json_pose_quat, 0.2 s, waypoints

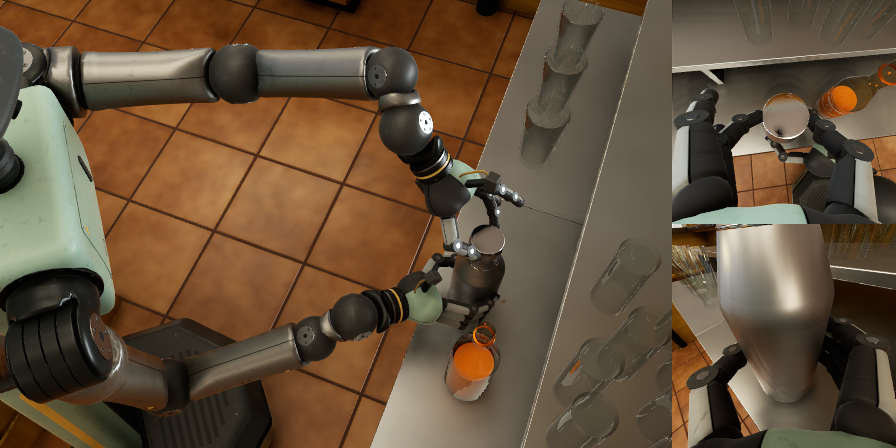R 700 -216 975, 97 6 -25, 6 -100 0, 75, tips 0 -48 145, 23 44 147, 0 44 147, -23 45 147. L 699 -206 1128, 41 -50 -77, -78 -62 -1, 48, tips 0 35 145, 23 -79 145, 0 -30 146, -23 -79 145. Camera 339 -655 2117, 13 48 -87, 95 -32 -3
{"right": {"position": [0.700, -0.216, 0.975], "rotation": [0.020, -0.789, -0.025, -0.614], "gripper": 0.075, "thumb": [0.000, -0.048, 0.145], "index": [0.023, 0.044, 0.147], "middle": [0.000, 0.044, 0.147], "ring": [-0.023, 0.045, 0.147]}, "left": {"position": [0.699, -0.206, 1.128], "rotation": [0.143, 0.845, -0.410, 0.312], "gripper": 0.048, "thumb": [0.000, 0.035, 0.145], "index": [0.023, -0.079, 0.145], "middle": [0.000, -0.030, 0.146], "ring": [-0.023, -0.079, 0.145]}}

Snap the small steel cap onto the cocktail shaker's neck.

{"right": {"position": [0.700, -0.216, 0.974], "rotation": [0.019, -0.789, -0.025, -0.613], "gripper": 0.060, "thumb": [0.000, -0.024, 0.143], "index": [0.023, 0.029, 0.146], "middle": [0.000, 0.030, 0.146], "ring": [-0.023, 0.031, 0.146]}, "left": {"position": [0.700, -0.207, 1.123], "rotation": [0.145, 0.845, -0.409, 0.313], "gripper": 0.033, "thumb": [0.000, 0.026, 0.143], "index": [0.023, -0.080, 0.145], "middle": [0.000, -0.017, 0.143], "ring": [-0.023, -0.080, 0.145]}}
